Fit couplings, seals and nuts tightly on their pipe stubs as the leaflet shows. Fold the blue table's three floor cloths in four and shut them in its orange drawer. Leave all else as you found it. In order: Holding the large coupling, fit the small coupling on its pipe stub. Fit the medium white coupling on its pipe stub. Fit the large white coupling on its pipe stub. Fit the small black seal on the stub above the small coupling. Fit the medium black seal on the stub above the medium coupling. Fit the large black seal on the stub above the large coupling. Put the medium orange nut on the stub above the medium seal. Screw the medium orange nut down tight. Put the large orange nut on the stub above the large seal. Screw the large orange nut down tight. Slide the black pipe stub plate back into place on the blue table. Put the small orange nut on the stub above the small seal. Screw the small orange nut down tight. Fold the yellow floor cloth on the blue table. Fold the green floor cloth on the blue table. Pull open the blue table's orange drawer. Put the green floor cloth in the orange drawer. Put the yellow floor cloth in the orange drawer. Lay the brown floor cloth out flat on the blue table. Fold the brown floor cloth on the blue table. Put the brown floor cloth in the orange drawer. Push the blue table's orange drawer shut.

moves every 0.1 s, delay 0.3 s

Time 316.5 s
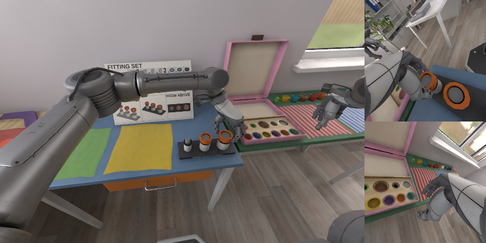C542 R629584346500600500560500580050t513517634i525584635m507584635r489544571e649527245 L543600343500600500415500553053t513484634i525415636m506415636r489453560e443543327 E492542

Lt499503501r500503507
Lt500500501i500498500m501499500r500503507
L499499499500497500500t500497500i500501500m501502500r500501506
L499499500500479500500i500503500r500500504
L499499500500461500500r500500503e478466497
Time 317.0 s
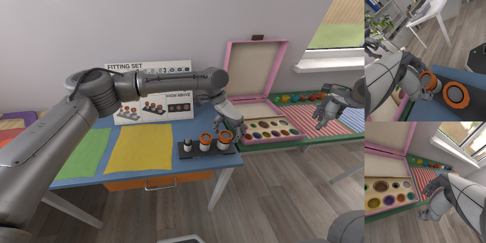C542 R629584346500600500560500580050t513517634i525584635m507584635r489544571e649527245 L543600343500600500415500553062t512488634i525411636m506411636r489455564e443543327 E492542

L499498498501458500500e485448493
L499497498501462499500
L500498498501466499500i500501500e506449488
L499499498500467499500
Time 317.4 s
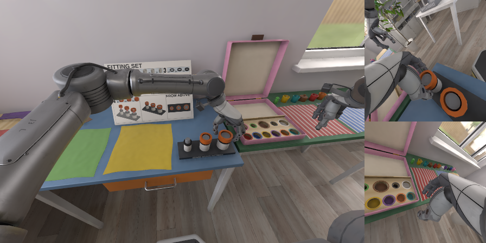C542 R629584346500600500560500580050t513517634i525584635m507584635r489544571e649527245 L543601343499600500404499527057t513485634i526412636m507412636r489456570e438537326 E492542

L499499497500466499500
L499499498500465499500
L500499499501459499500
L500499499501453499500e520511503
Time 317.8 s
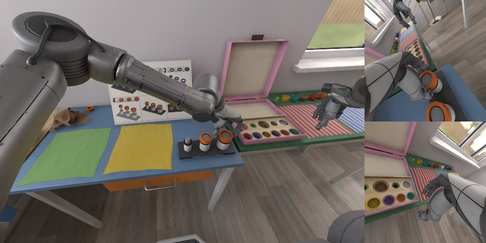C542 R629584346500600500560500580050t513517634i525584635m507584635r489544571e649527245 L543600343499600500403499476056t513485634i526413636m507413636r489456571e438517322 E492542

L501499499501449500500
L501499499501448500500
L501499499501448501500e549496494
L500499499500448501500t500499500
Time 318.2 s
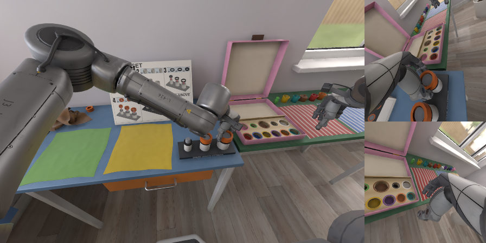C542 R629584346500600500560500580050t513517634i525584635m507584635r489544571e649527245 L543600343500600499432500426056t513485634i526413636m507413636r489456571e440521323 E492542

L500499498500449501500
L500499498500451502500e549503488
L500499498500467502500t500498500
L499499498500486502500
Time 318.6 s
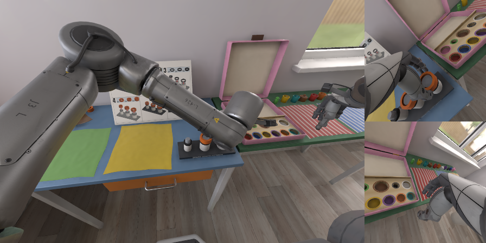C542 R629584346500600500560500580050t513517634i525584635m507584635r489544571e649527245 L544600344501600499501499400058t512487634i526413636m507413636r489456571e457521322 E492542

hold
Lt500499500i500501500m500502500
Lt500499500i500505500m500506500
L500499499t500499500i500508500m500509500
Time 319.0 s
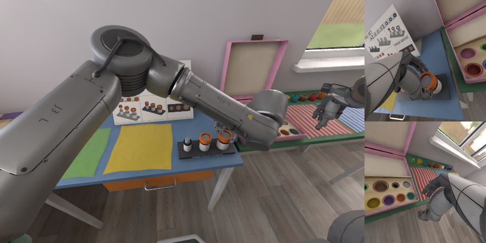C542 R629584346500600500560500580050t513517634i525584635m507584635r489544571e648527245 L543600343501600500547499412057t513486634i526413636m507413636r489456571e469522319 E492542

Lt500499500i500510500
Lt500493500i500502500m500503499
Lt502474496i499509498m499511496r500500498
Lt504457488i498518495m499519493r500500497
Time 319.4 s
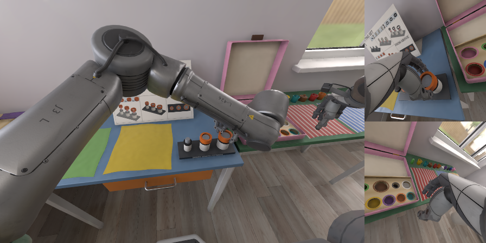C542 R629584346500600500560500580050t513517634i525584635m507584635r489544571e648527245 L543600343500600500547500412053t513486634i526417636m507417636r489456571e470522319 E492542

Lt505453484i497522494m499523491r500500497
Lt505453484i497525494m500525491r500500497
Lt505453483i497525493r500500497
Lt505453483r500500497
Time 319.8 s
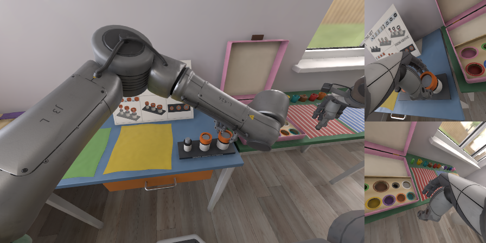C542 R629584346500600500560500580050t513517634i525584635m507584635r489544571e649527245 L544600343500600499547500412049t513483634i526418636m506418636r489456569e470522319 E492542

Lt505453483m499525491r500499497
L499499499501502500500t505453483r500499497
L499499499501519500500t505453483r500499497
L499500499500539500500t505453483
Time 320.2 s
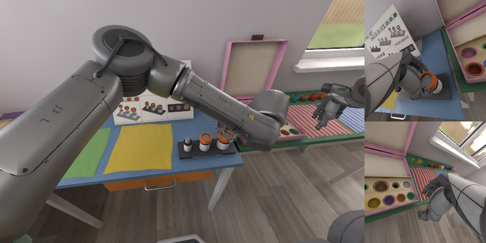C542 R629584346500600500560500580050t513517634i525584635m507584635r489544571e649527245 L544600343500600499547500412048t513482634i526419635m507418635r489456565e470522319 E492542

L498500499500551499500t505453483r500499498e456497510
L498500499500553499500t505453483
L498500499500553500500t505453483r500499499
L498500499500553500500t505453483e454507506
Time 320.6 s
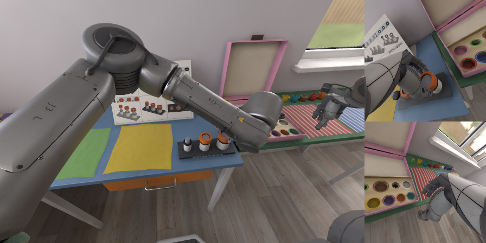C542 R629584346500600500560500580050t513517634i525584635m507584635r489544571e648527245 L544600343499600500522500402048t513482634i526419635m506418635r489455562e464521321 E492542

L497500498500554499500t504453483r500499500
L497500499499553499500t504453483e472496499
L497500499499545499500t504454484
L497500499499535499500t504454484e504474492
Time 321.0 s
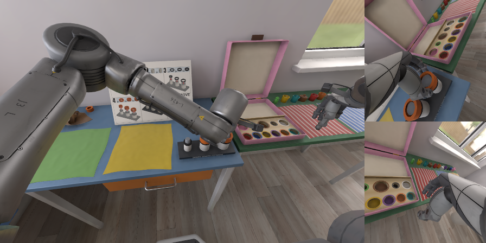C542 R629584346500600500560500580050t513517634i525584635m507584635r489544571e649527245 L544600343499600500448499415048t513482634i526419635m506418635r489454560e445521324 E492542

L497500499499530499500t504454484
L498500500500525499500t504454484i497526493
L498500499500514499500t504454484
L498500499500504500500t504454484
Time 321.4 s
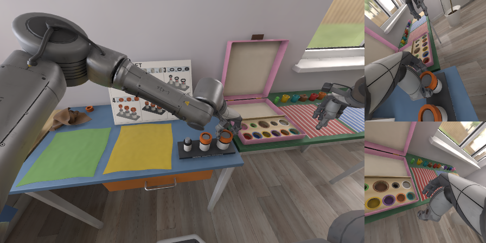C542 R629584346500600500560500580050t513517634i525584635m507584635r489544571e649527245 L544600343499600500407499464048t513482634i526418635m506418636r489453560e438516322 E492542

Lt504454484
Lt504454484
L498500500500503500500t504455484
L498500500500512500500t503455484
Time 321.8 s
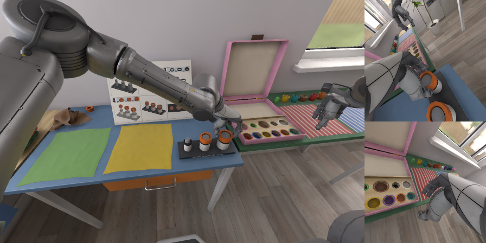C542 R629584346500600500560500580050t513517634i525584635m507584635r489544571e649527245 L544600343500600500401500487048t513482634i526418635m506418636r489453560e441512321 E492542

L497500500500520500500t503454484
L497500499500524500500t503454484
L498500499499521500500t503455484
L498500499499512500500t503455484
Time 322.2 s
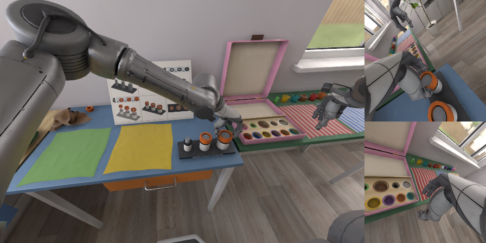C542 R629584346500600500560500580050t513517634i525584635m507584635r489544571e648527245 L544600343500600500400500494048t513482634i527418635m506418636r489453560e440515322 E492542

Lt503455484
Lt503455484
Lt503455484
L497500499500503500500t503454484
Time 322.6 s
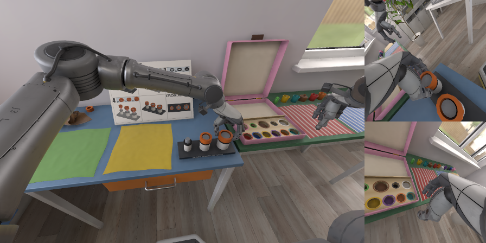C542 R629584346500600500560500580050t513517634i525584635m507584635r489544571e649527245 L544600343500600500402500521048t513482634i527418635m506418636r489453560e438528325 E492542

L498500499500512500500t503455484
L498500499499520500500t503455484
L498500499499524500500t503455484e517524503
L498500499500521500500t503455484
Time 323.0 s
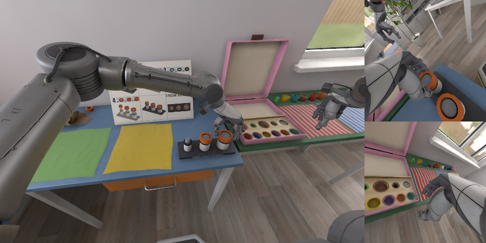C542 R629584346500600500560500580050t513517634i525584635m507584635r489544571e648527245 L543600343500600500403500523048t513482634i526418635m506418636r489453560e438529325 E492542

L498500499500512500500t503455484
Lt503455484
Lt503455484
Lt503455484
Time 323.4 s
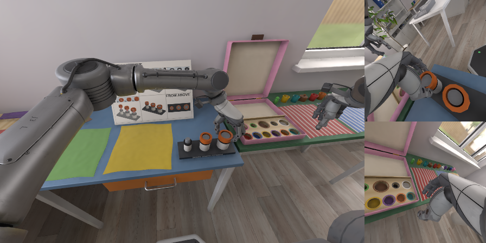C542 R629584346500600500560500580050t513517634i525584635m507584635r489544571e648527245 L543600343501600500414500550048t513482634i526418635m506418636r489453560e442537326 E492542

Lt501471493i498516497m500516496
Lt500495500i500503500m500503500
Lt500501500i500499500m500499500
hold
Li499500500
Lt500501500i499500500m500500499
Lt499504500i500497500m500497500
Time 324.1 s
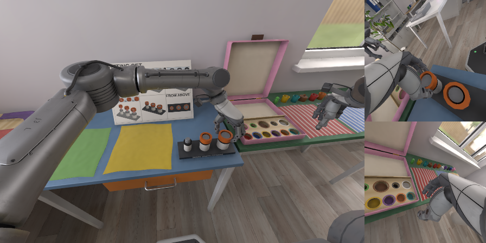C542 R629584346500600500560500580050t513517634i525584635m507584635r489544571e649527245 L543600343501600500415500553051t513484634i527416636m506416636r489453560e443538327 E492542

Lt499506500i500495500m500495500r500502504
L499499499t500502500i500495500r500501505
Lt500499500i499499500m501499500r500501506
L499499499500492500500t500497500i499502500m501502500r500501506
L499499499500473501500i500503500m500503500r500501505
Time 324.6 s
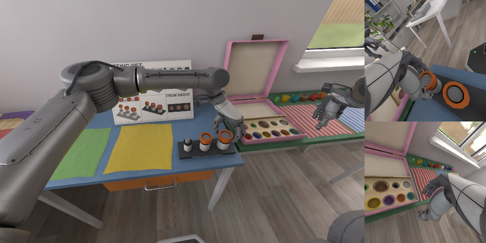C542 R629584346500600500560500580050t513517634i525584635m507584635r489544571e649527245 L543600343500600500415500553059t512487634i526412636m506412636r489454561e443539326 E492542

L499498499500460501500r500501504e485457494
L499498498501463499500r500501502
L500498498501470499500
L500499499500473499500e519444482
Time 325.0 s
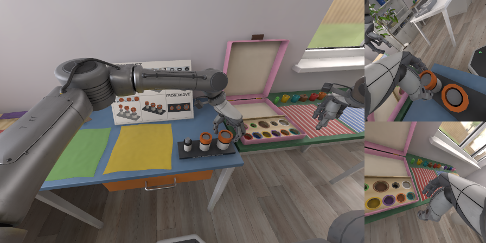C542 R629584346500600500560500580050t513517634i525584635m507584635r489544571e649527245 L543601343499600500408499538058t513486634i525412636m507412636r489456569e440535326 E492542

L500499499500474499500e527443478
L499499497500476499500e512474489
L498500496500478500500e490513506
L497500499501477499500
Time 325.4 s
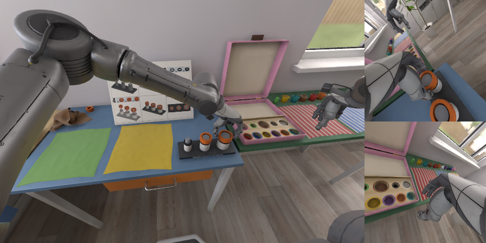C542 R629584346500600500560500580050t513517634i525584635m507584635r489544571e649527245 L544601343499600500400499491056t513485634i526413636m506413636r489457571e442513321 E492542

L499499500501476499500
L500499499500468499500
L501499498500457500500e516510503
L501499499501450500500
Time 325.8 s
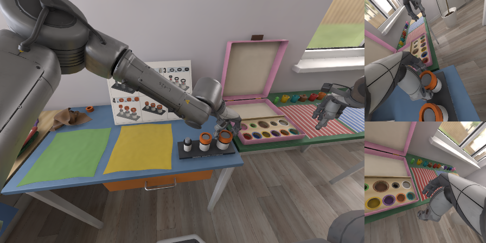C542 R629584346500600500560500580050t513517634i525584635m507584635r489544571e649527245 L543601343499600500409499459057t513485634i526413636m506413636r489457571e441511320 E492542

L501499499501448501500e542497496
L500499499500448501500
L500499499500449501500e552496490
L500500498501463501500t500499500
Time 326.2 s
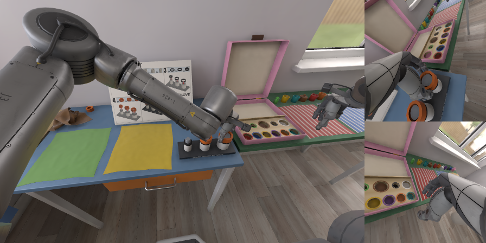C542 R629584346500600500560500580050t513517634i525584635m507584635r489544571e649527245 L544600343501600499446500416056t513485634i526413636m506413636r489457571e445516322 E492542

L500499498501483502500
Lt500498500
L498499499t500499500i500501500m500501500
Li500504500m500505500
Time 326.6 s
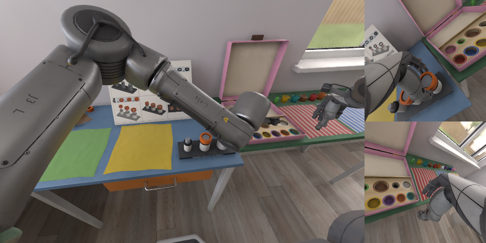C542 R629584346500600500560500580050t513517634i525584635m507584635r489544571e648527245 L544600343501600500510500401057t513486634i526413636m506413636r489457571e462515319 E492542

L499500498500500500500i500508500m500508500
Li500510500m500510500
Lt500497500i499502500m500502499
Lt502478497i498509498m500509497r500500498
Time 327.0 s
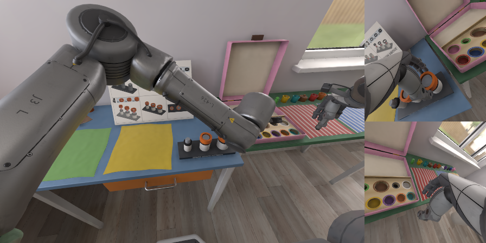C542 R629584346500600500560500580050t513517634i525584635m507584635r489544571e649527245 L544600343500600500514500401055t513486634i526414636m506415636r489457571e464515319 E492542

Lt504461490i498517495m500517493r500500497
Lt505453484i498524493m500523491r500500497
Lt504455485r500500497
Lt505454484i497525493m499525491r500500497
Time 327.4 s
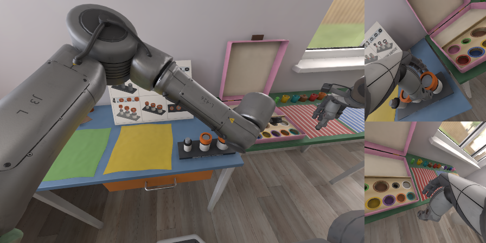C542 R629584346500600500560500580050t513517634i525584635m507584635r489544571e649527245 L543600343500600500514500401051t513485634i526418636m506418636r489457571e464515319 E492542

Lt505454484r500500497
Lt505454484r500499497
Lt505454484r500499497
L499499499500508500500t505454484r500499497
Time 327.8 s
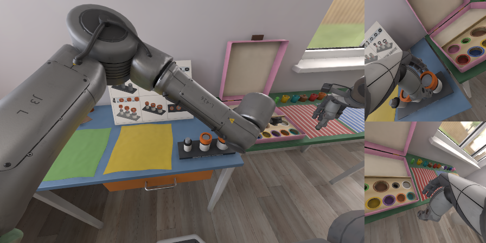C542 R629584346500600500560500580050t513517634i525584635m507584635r489544571e649527245 L543600343500600500514500401048t513483634i527419635m507418635r489457567e464515319 E492542

L499500499500519500500t505454484r500499497
L499500499501526500500t505454484
L499500499501528500500t505454484r500499499e476502505
L499500499500528499500t505454484r500499499
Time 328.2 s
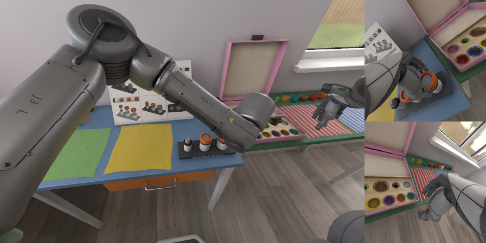C542 R629584346500600500560500580050t513517634i525584635m507584635r489544571e648527245 L543600343500600500510500400048t513482634i527419635m506418635r489455563e462515319 E492542

L499500499500528499500t505454484
L498500499500521499500t505454484
Lt505454484
L499500499500502500500t504454484
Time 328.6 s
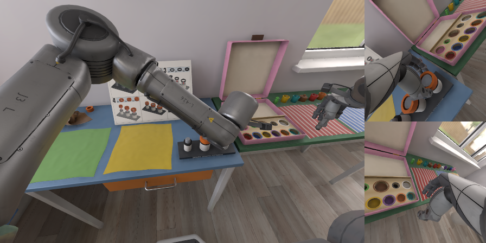C542 R629584346500600500560500580050t513517634i525584635m507584635r489544571e649527245 L544600343500600500472500404048t513483634i527419635m506418635r489454560e453516321 E492542

Lt504454484
Lt504454484
Lt504454484
L499500499500505500500t504454484
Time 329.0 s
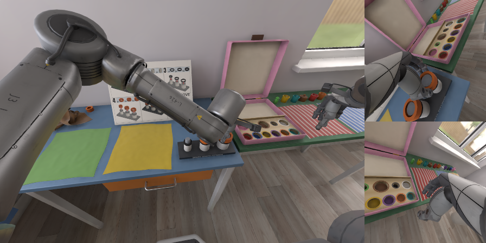C542 R629584346500600500560500580050t513517634i525584635m507584635r489544571e649527245 L544600343500600500454500411048t513482634i527419635m506418635r489454560e448517322 E492542

L498500499500512500500t504454484e491501501
L498500499500516499500t504454484
L498500499500517499500t504454484
L498499499500513500500t504454484
